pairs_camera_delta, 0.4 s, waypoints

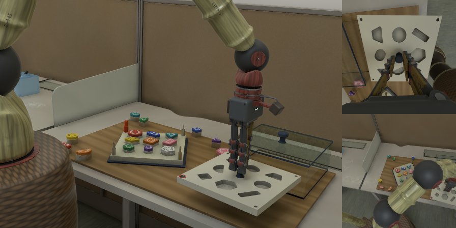R 182 125 1038, -4 95 31, -62 22 -76, 24. Base. Camera 564, 4 -95 -31

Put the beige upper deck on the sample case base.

position x=-12 y=-53 z=+5 rotation rx=-0.1 ry=+2.9 rz=+1.0 grip=-10 | base forward=+0 left=+0 turn_left=+0.0
